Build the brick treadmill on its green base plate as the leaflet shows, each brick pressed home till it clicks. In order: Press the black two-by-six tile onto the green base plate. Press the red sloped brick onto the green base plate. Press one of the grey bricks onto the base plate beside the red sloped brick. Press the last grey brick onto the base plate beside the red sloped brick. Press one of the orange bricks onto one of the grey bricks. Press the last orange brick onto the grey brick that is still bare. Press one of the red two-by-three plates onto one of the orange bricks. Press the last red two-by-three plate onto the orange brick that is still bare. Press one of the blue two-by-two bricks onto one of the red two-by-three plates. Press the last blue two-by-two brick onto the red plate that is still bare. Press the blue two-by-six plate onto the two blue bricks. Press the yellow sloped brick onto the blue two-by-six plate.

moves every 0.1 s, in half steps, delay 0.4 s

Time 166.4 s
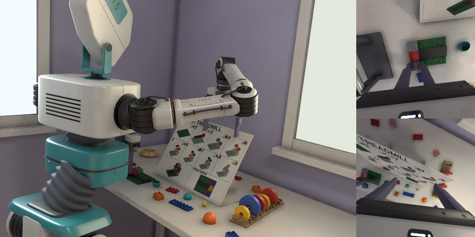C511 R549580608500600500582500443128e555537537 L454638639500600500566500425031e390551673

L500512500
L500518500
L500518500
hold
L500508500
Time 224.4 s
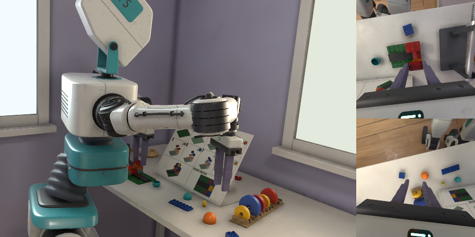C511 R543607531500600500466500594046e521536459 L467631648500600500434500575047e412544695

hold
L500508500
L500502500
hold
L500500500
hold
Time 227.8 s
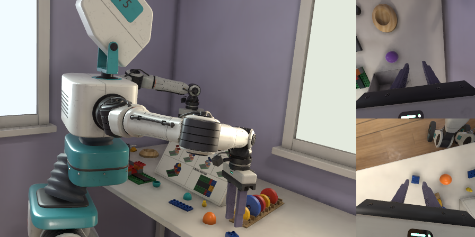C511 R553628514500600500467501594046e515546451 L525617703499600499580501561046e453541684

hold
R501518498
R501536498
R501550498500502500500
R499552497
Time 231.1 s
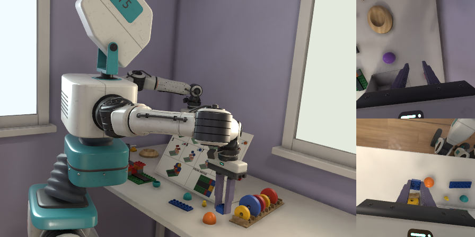C511 R543626536500600499429501571031e528541468 L526618704500600500581500559046e455542683

R452500622502438501500
R452500622502438501500e509502622
R453500616502440501500e498502618
R458498603503448499500e490506603
R465498586503458499500e487506580
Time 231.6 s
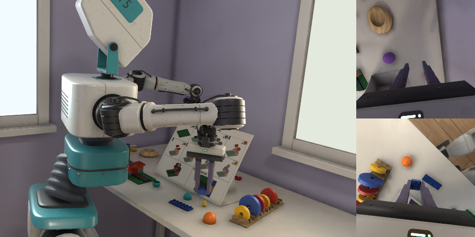C511 R530625566500600499403501524031e537539495 L526618704500600500581500559046e455542683

R476498562503472499500 L500500500
R485500542502484501500
R494500522
hold
hold
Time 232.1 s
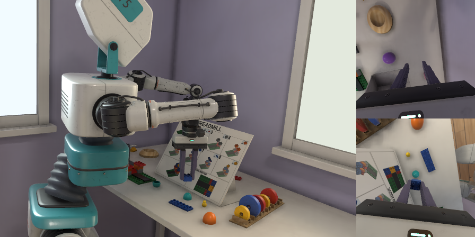C511 R518625596500600499404500472031e536540525 L526618704500600500581500559046e455542683

hold
B500500504
B498500516
B496500533
R497500501 L496500502 B494500548
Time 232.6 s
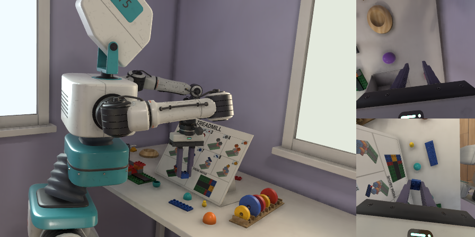C511 R516625601500600500406500466031e535541530 L526618704500600500581500559046e455542683

R496500502 L495500504 B493500559
B493499565
B493499566
B493500562
B494500553
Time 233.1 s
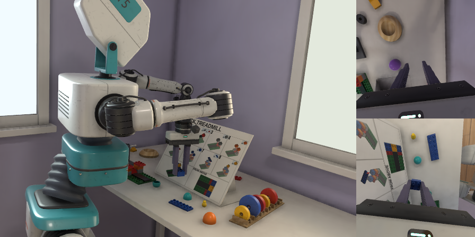C511 R510625609500600500410500457031e535541540 L511618712500600500575500566046e442542684

B496500539
L503500497 B498500523
R503500500
R504500499 L504500499
hold
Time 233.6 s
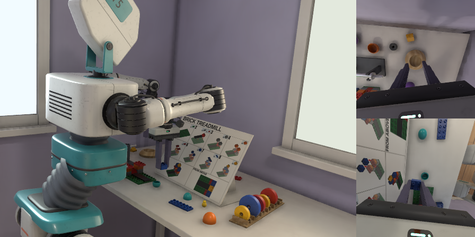C511 R492625625500600500422500437031e533541564 L469618726500600500558500582046e408542683

L500500500
R497500500
hold
hold
hold
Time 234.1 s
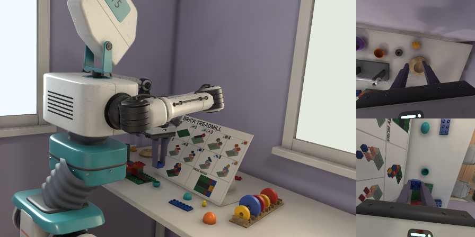C511 R489625627500600500425500434031e532541568 L463618727500600500554500584046e403542682

R486496514
R470492530
R453490547
R440486562
R432482572
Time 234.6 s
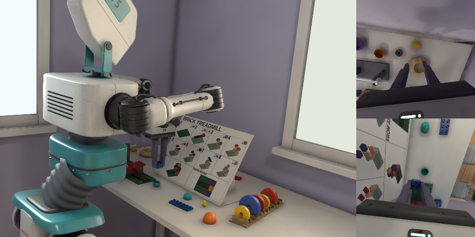C511 R489625628500600500425500434031e532541568 L462618727500600500554500584046e403542682

R431486570
R445502556
R462518539
R482528520
R495530507
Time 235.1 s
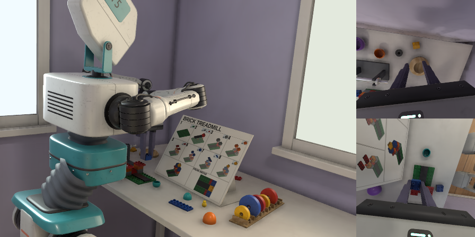C511 R473621643500600499425499434031e518542581 L462618727500600500554500584046e403542682

R501520502
hold
hold
hold
R500502500500498500500
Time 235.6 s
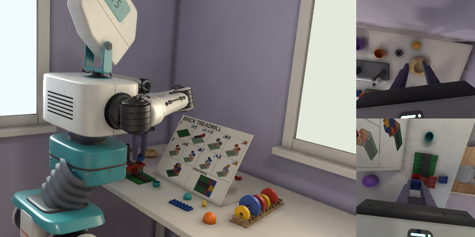C511 R466627650500600499425500434031e507546589 L462618727500600500554500584046e403542682

R501506502
R500508503
R498506501
R500504500
R502504499
R502512499
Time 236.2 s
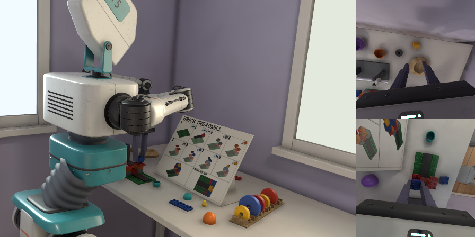C511 R467628650500600500425500434031e507547589 L462618727500600500554500584046e403542682

R502520499
R502522499
R500518500
R502506499
R502502499
R502500499
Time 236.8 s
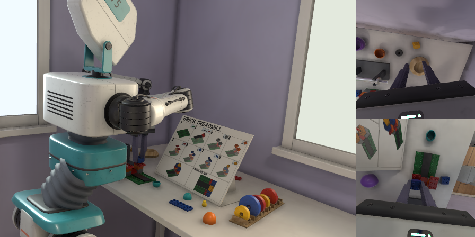C511 R466628650501600500425500434031e507547589 L462617727500600500554500584046e403542682

hold
hold
hold
R500500500500500500515
R500500500500500500510
hold
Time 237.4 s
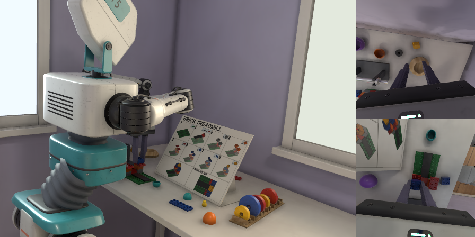C511 R467629650500600500425500434031e507548589 L462618727500600500554500584046e403542682

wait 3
R500496500
R500478500
R499460498500496500505
R491454489500474500500
R481460480500446500500
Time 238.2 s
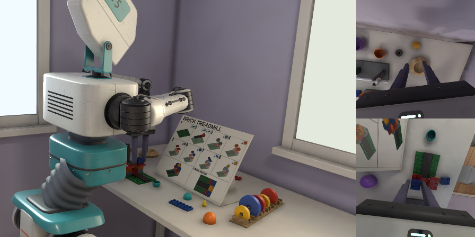C511 R467629650500600500425500434041e507548589 L462618727500600500554500584046e403542682

R472480469500428500500
R468498464499420498500
R464506462497416500500
R461508462498416501500
R464508462498416501500
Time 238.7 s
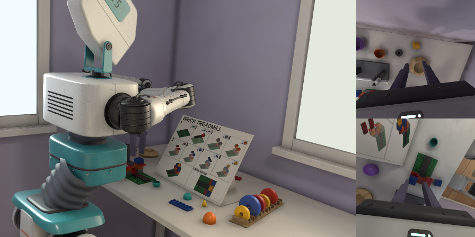C511 R464619647500600501446500416046e509543588 L462618727500600500554500584046e403542682

R465508461498416501500
R464510462500418500500
R465512464500422500500
R470514467497434500500
R477516475497448500500
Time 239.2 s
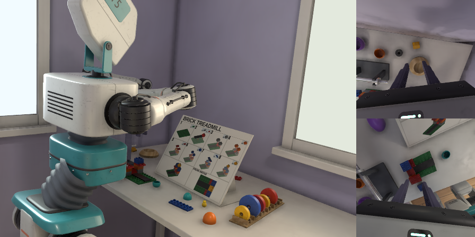C511 R453621635500600500531500405046e510544587 L462618727500600500554500584046e403542682

R486524483500470500500
R494528492
R497518497
hold
hold
